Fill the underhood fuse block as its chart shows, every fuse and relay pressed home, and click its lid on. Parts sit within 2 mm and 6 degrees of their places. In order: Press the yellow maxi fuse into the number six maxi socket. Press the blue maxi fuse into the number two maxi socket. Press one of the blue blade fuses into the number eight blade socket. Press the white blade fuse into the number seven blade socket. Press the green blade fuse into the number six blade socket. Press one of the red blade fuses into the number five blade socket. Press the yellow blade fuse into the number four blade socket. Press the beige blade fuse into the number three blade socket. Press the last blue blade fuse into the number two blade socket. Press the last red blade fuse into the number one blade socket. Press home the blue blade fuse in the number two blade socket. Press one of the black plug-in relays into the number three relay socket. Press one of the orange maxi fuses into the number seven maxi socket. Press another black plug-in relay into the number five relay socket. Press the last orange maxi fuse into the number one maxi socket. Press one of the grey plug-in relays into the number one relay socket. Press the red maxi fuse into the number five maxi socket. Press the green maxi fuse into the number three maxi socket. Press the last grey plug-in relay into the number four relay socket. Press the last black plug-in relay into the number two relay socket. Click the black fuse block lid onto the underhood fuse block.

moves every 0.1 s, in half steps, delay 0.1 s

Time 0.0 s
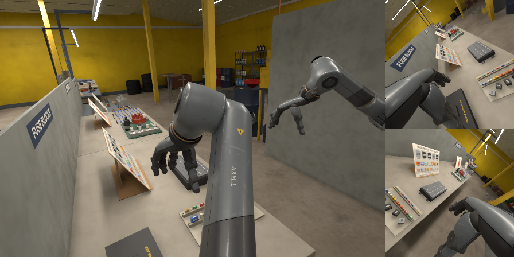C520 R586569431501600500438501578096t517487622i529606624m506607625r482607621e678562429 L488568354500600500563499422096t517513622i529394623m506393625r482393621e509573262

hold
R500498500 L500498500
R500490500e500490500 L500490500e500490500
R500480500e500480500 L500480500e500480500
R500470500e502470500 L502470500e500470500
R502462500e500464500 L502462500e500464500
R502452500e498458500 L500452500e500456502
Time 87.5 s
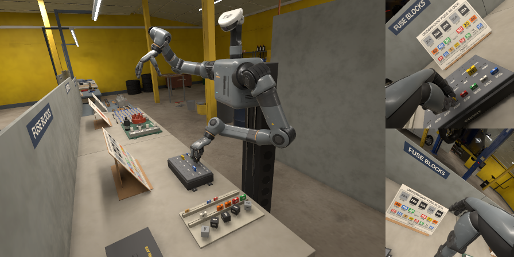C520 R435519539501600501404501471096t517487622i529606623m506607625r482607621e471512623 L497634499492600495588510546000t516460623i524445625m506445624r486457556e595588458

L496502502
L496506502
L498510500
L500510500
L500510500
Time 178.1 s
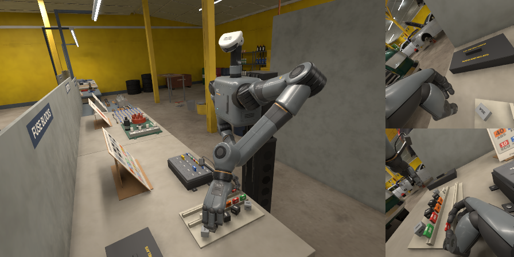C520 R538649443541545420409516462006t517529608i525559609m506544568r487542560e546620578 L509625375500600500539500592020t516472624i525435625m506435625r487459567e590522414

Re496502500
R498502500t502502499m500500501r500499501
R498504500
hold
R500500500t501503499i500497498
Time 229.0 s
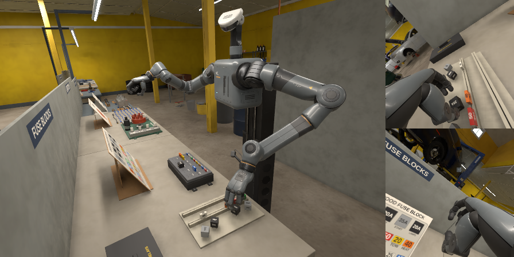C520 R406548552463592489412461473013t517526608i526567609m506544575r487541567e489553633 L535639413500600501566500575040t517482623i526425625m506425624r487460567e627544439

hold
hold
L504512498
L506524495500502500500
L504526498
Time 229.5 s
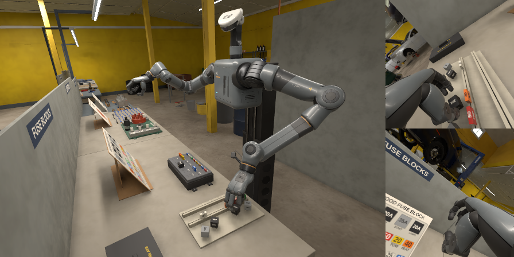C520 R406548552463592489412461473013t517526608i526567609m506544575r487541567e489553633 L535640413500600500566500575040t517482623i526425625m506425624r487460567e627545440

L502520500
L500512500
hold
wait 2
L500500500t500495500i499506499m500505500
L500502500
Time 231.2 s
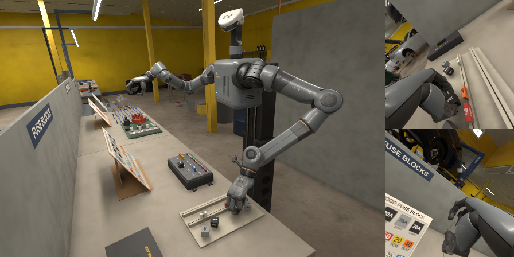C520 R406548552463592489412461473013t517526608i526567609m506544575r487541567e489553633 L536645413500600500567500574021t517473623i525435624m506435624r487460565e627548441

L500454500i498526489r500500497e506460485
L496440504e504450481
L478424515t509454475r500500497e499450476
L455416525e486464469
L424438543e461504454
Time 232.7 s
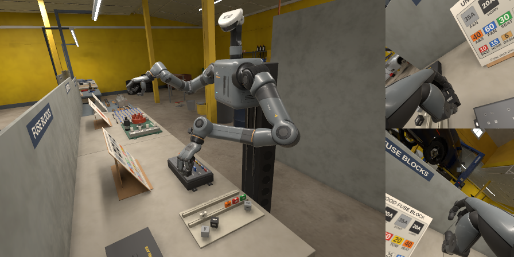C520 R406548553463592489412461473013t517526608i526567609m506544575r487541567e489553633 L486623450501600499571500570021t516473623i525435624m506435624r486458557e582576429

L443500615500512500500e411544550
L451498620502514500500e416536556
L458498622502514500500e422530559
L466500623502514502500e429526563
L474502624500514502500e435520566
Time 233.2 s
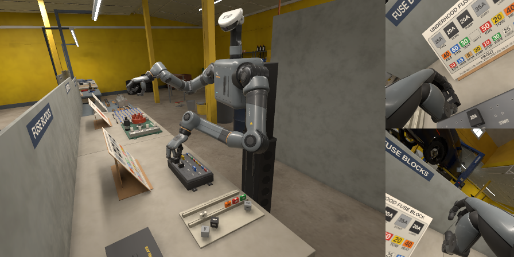C520 R406548553463592489412461473013t517526608i526567609m506544575r487541567e489553633 L468622485501600500580500560021t516473623i525435624m506435624r486457557e558587443

L481508613500512500500e445512565
L483514599502510500500e456506557
L488526568502508500500
L494534539502506500500
L498534516
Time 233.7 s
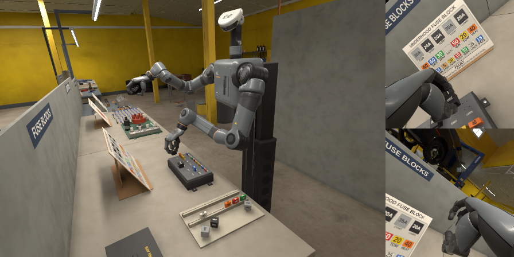C520 R406548553463592489412461473013t517526608i526567609m506544575r487541567e489553633 L463625511500600499586500552021t516473623i525435624m506435624r486457557e544590459

L500528504
L500516500
hold
hold
hold
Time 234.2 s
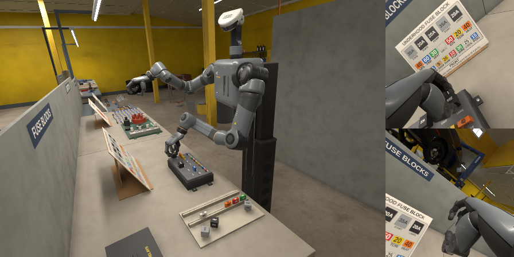C520 R406548552463592489412461473013t517526608i526567609m506544575r487541567e489553633 L462632515500600500587500550021t516473623i525435624m506435624r486457557e544591460

L500500498500502500500t510454475
L500502498500504500500
L498502500500506500500
L498504500
L500508500
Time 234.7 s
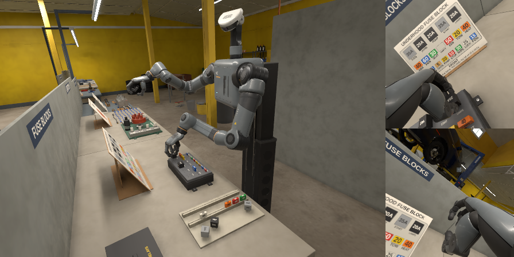C520 R406548552463592489412461473013t517526608i526567609m506544575r487541567e489553633 L462632515500600500588500548021t518473623i525435624m506436624r486457557e544591460

L500512500
L502514500
L502518500
L500522500
L500526498
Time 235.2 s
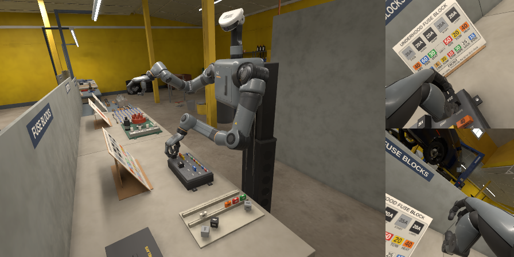C520 R407548552463592489412461473013t517526608i526567609m506544575r487541567e489553633 L462633515500600500588500547020t518473623i525435624m506436624r486457557e545591459

L500530498t506453475i498525490
L500530498
L500530498
L502534498
L500532498
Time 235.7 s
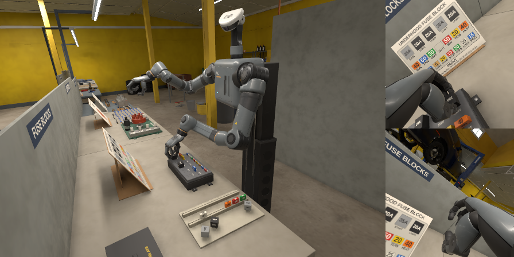C520 R407548553463592489412461473013t517526608i526567609m506544575r487541567e489553633 L462635515500600500588500547021t516473623i525435624m506435624r486457557e545591460

L500534498
L496502500500500498500
L498502500
hold
hold
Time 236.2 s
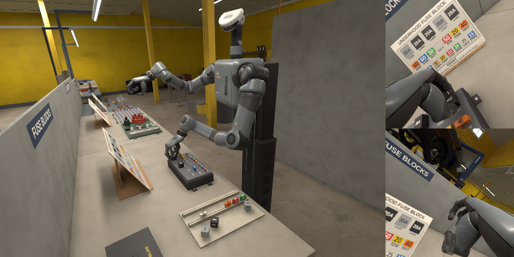C520 R406548552463592489412461473013t517526608i526567609m506544575r487541567e489553633 L462635515500600500588500547021t515473623i525436624m506435624r486457557e545591460

hold
L498504500
L500504500t505465485i499518493m500517492
L500502500t501489497i500505498m500505498
Lt500501500i500499500m500499500
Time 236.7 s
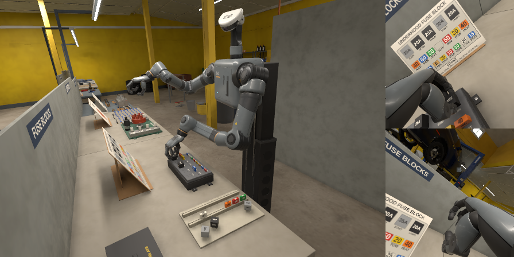C520 R406548552463592489412461473013t517526608i526567609m506544575r487541567e489553633 L462635515500600500588500547021t516473623i525435624m506435624r486457557e545591460

L500500500t500501500i500499500m500499500
L500498500t500501500i500498500m500498500
L500490500t500501500i500498500m500498500
L502482498t500506500i501494500m500494500r500501502
L505474493t501508500i501492500m500493500r500501505
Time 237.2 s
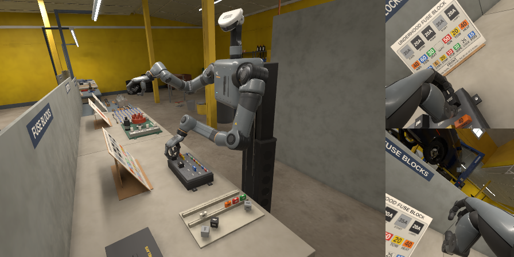C520 R406548553463592489412461473013t517526608i526567609m506544575r487541567e489553634 L462635515500600500588500547027t516476623i525432624m506432625r486457557e545591460

L512472484500496500500t501505500i500495500m500495500r500501505
L524474465498486500500t501501500r500501505
L538480445498474500500r500501505
L555488421500462500500r500501505e555504474
L567494404500454500500e571500468
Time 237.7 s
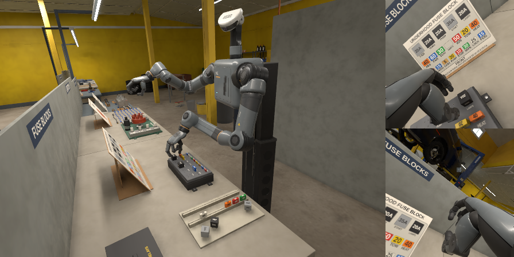C520 R406548553463592489412461473013t517526608i526567609m506544575r487541567e489553634 L466628509500600500585500553039t517482623i526426625m506426625r487459562e551592457

L575500395498452500500e581498471
L576502393498450500500e584494474
L576502393498450500500e584490476
L576500393496450500500e582486480
L576500391496448500500e581482487
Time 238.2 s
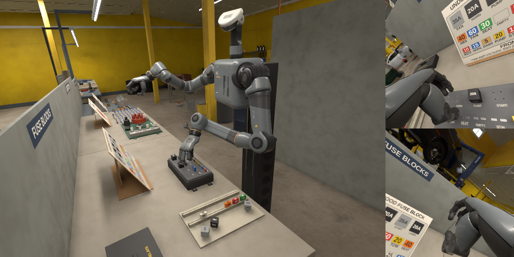C520 R406548552463592489412461473013t517526608i526567609m506544575r487541567e489553634 L486627480499600500551501586038t517481623i526426625m506426625r487460567e572590449

R500500500 L576502391498448500500e577478489
L576502393498450498500e574476494
L576502393496450498500e570476498
L576500391496448498500e565476503
L576502391498448500500e559476507
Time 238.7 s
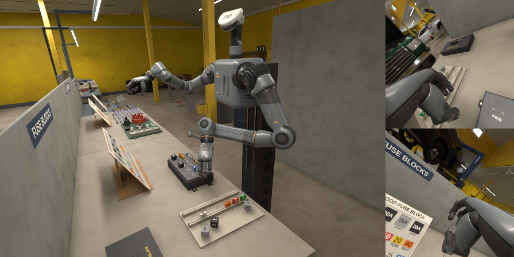C520 R406548552463592489412461473013t517526608i526567609m506544575r487541567e489553633 L507627451500600498507502600038t517481623i526426625m506426625r487460567e593584447

L574506393498450500500e551478510
L571512399496452498500e540484514
L557526419496458498500e522494516
L540540443498468498500
L519546470498478498500
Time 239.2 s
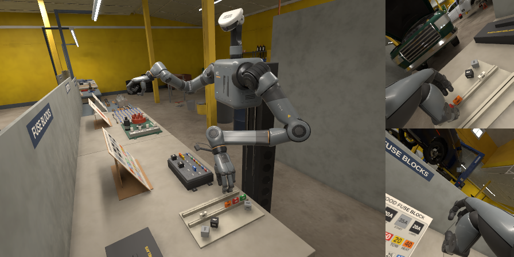C520 R406548552463592489412461473013t517526608i526567609m506544575r487541567e489553633 L524629426501600496467504594038t517481623i526426625m506426625r487460567e606579450

L505540489498486500500
L500524500
hold
hold
hold
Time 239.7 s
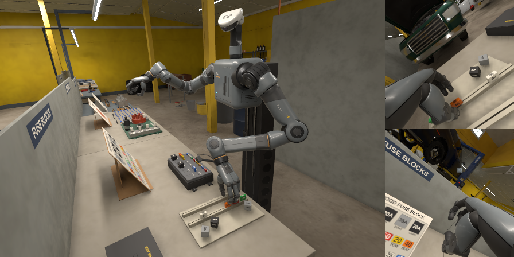C520 R406548553463592489412461473013t517526608i526567609m506544575r487541567e489553633 L528638421502600495453505588038t517481623i526426625m506426625r487460567e604581452

L502514498t500497500i500503500m500504500
L501526494t500492500i500505500m500505500
L502528496t500491500m500505500
L502522498t500496500i500505500m500505500
L500512500t500497500i500505500m500505500
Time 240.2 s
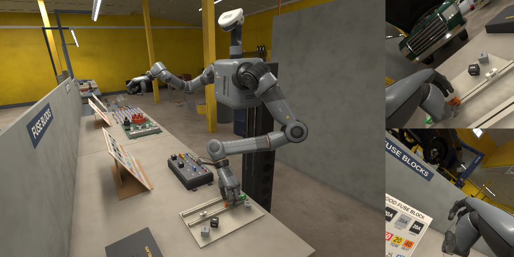C520 R406548552463592489412461473013t517526608i526567609m506544575r487541567e489553633 L529642420502600495454505588028t517475623i526430625m506430625r487460567e604582453

Lt500498499i500502499m500502499
Lt502481495i499509498m500509497r500500498
Lt500500501i500500501m500501500r500501500
Lt501490497i500506499m500506498r500500498
L502502500t499509503i500500501m500500502r500500501
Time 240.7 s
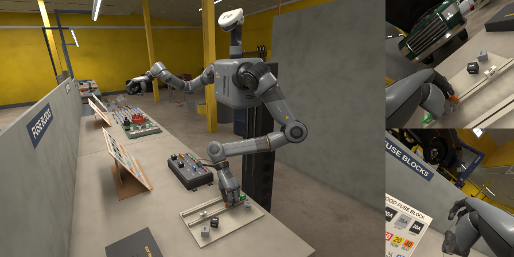C520 R406548552463592489412461473013t517526608i526567609m506544575r487541567e489553633 L528644420502600495454505588008t518463621i525438624m506439623r487460566e604582453

L502504500i500504500m500503501
L500504500t499508502
Li500504500m500505500
Li500504500m500505500
Li500504500m500505500
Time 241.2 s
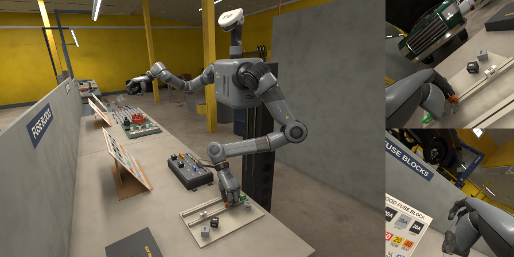C520 R406548552463592489412461473013t517526608i526567609m506544575r487541567e489553633 L529644420502600495454505588014t517472624i525440624m506441624r487460567e604582453

Li500504500m500501500
Li500505500m500499500
Lt501488497i500505498m500506497
Lt504469488i499514493m500515492r500500497
Lt506456476i498522487m500523486
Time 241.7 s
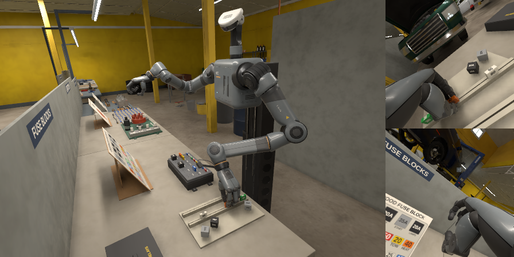C520 R406548552463592489412461473013t517526608i526567609m506544575r487541567e489553633 L529644420502600495454505588009t517470623i524445625m506444625r487460567e604582453

L500496502t507458475i498523487m500523485r500500497
L500484502i498524487m500523485r500500497e501496492
L500470502r500500497
L498456502500508500500m500524485r500500497
L498444504500518498500r500500497
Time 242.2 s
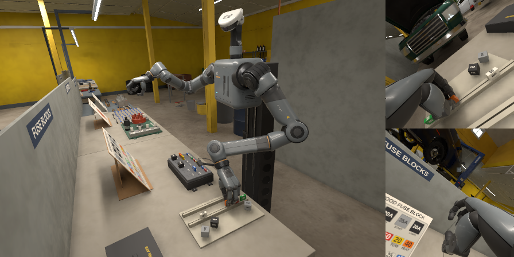C520 R406548552463592489412461473013t517526608i526567609m506544575r487541567e489553633 L529642420502600495454505588002t516464621i524446624m506446624r487460562e605581452

L493434513500534498500
L485430526500546500500r500499497e530456464
L475444545500552500500e522460461
L467462560500552500500e508472467
L460480569500552500500r500499499e497484472
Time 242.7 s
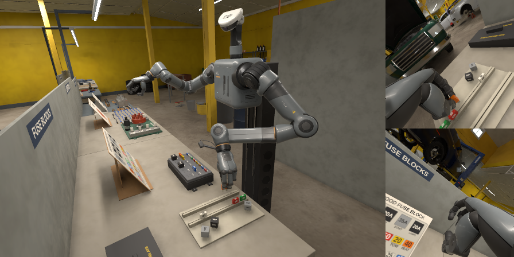C520 R406548552463592489412461473013t517526608i526567609m506544575r487541567e489553634 L525625426501600495485505599001t516464621i524446624m506446624r487459558e611573445

L456492573502552500500e487490473
L458500573502552500500e483494474
L458502573500554500500e479496474
L458502573500554500500e473500477
L456500573502552502500e469502477
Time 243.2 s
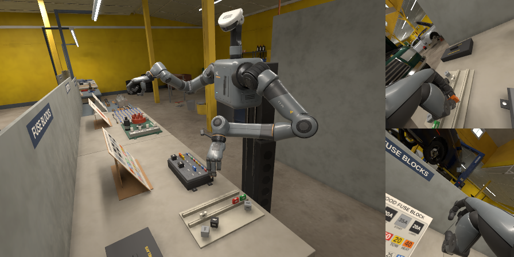C520 R406548553463592489412461473013t517526608i526567609m506544575r487541567e489553633 L514622445499600495534505594001t516464621i524446624m506446624r487458557e607570438

L456500573502552502500e467504480
L456502573502552500500e464508482
L458510571502552500500e462508484
L461518567502550502500e462506484
L471528550502542502500
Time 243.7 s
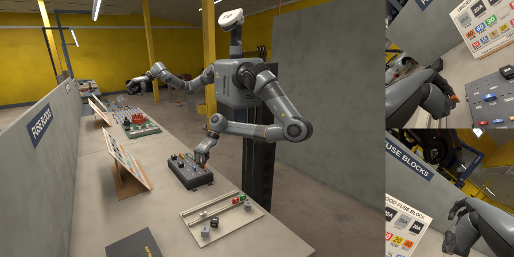C520 R406548553463592489412461473013t517526608i526567609m506544575r487541567e489553633 L502623465497600496574505567001t517464621i524446624m506446624r487458557e597572433

L481534530502532500500
L489534513502520500500
L496528504
L500518500t507460477m500524484r500499500
hold
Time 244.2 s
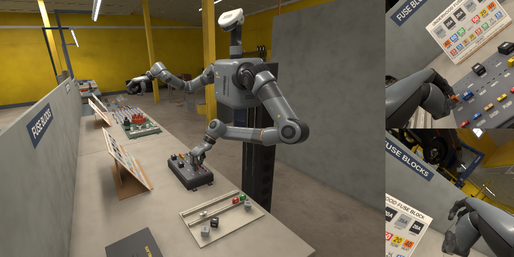C520 R406548552463592489412461473013t517526608i526567609m506544575r487541567e489553633 L498631473496600498588505546001t517464621i524445624m506446624r487458557e593573430

hold
hold
hold
L498502498
L498504498
L498508500
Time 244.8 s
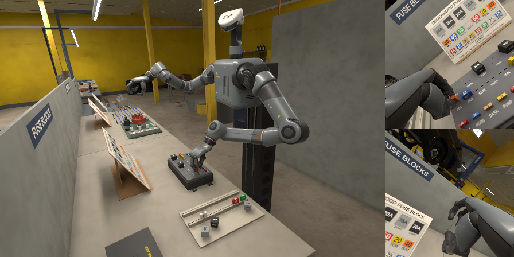C520 R406548552463592489412461473013t517526608i526567609m506544575r487541567e489553633 L498632472496600498588505547001t516464621i524446624m506446624r486457557e593573431

L500510500
L500512500
L500512500
L502514500t508460477m500525483
L502516500
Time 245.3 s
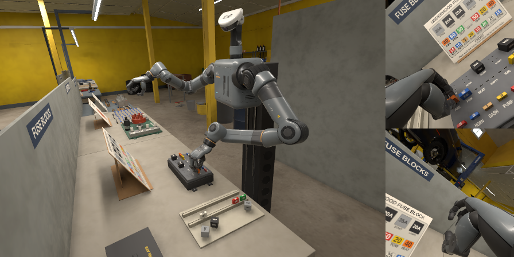C520 R406548553463592489412461473013t517526608i526567609m506544575r487541567e489553633 L497634472496600498588505547001t516464621i524446624m506446624r486457557e593573431

L502518502
L502518502
L502522500
L502526500
L502526500
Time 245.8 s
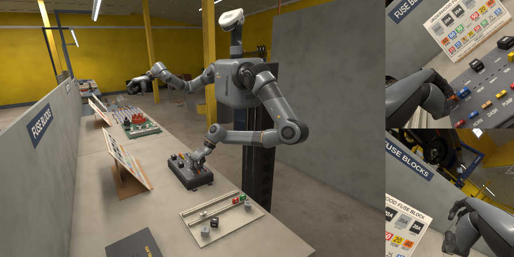C520 R406548553463592489412461473013t517526608i526567609m506544575r487541567e489553633 L497636472495600498588505546001t516464621i524446624m506446624r486457557e593574432

L502526500t507459475m500523485
L502530500500498498500
L498500500500500498500
L500500498
hold
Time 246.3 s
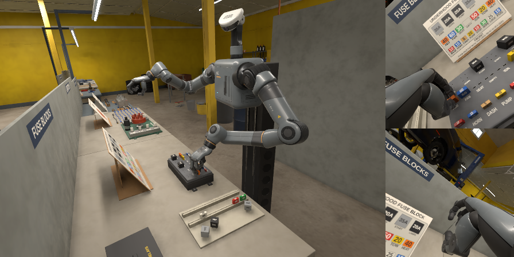C520 R406548553463592489412461473013t517526608i526567609m506544575r487541567e489553633 L497636472495600498589505546001t516464621i524446624m506446624r486457557e593574432

hold
L500502500
hold
L500502500t505471487i499516493m500516491
L502502500500498500500t501493498i500504499m500504498
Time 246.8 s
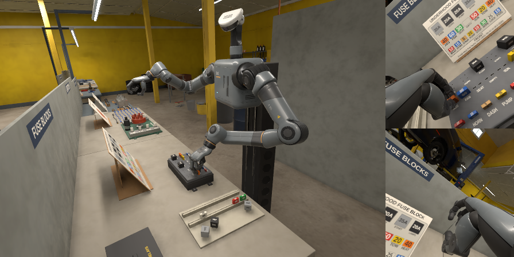C520 R406548553463592489412461473013t517526608i526567609m506544575r487541567e489553633 L497636472495600498589505546001t516464621i524446624m506446624r486457557e593574432

L502500500t500501500i500499500m500499500
Lt500501500i500499500m500499500
L500498500t500501499i500498499m500499499
L500490500t500502500i500498500m500498500
L502480500t500506501i501492500m500491500r500501502
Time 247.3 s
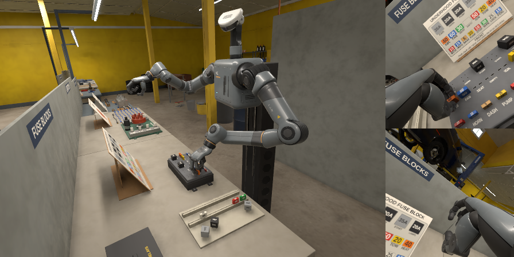C520 R406548553463592489412461473013t517526608i526567609m506544575r487541567e489553633 L497636472495600497588505547007t516467622i524443624m506443625r486457557e593574432

L506472495t500514501i501486500m500485500r500502506
L513470486500492498500t500515501i501484500m500484500r500503507
L529474469502478498500t501509501r500502506
L545480453502464498500r500500504e540476499
L557488439502454498500r500500503e549472504
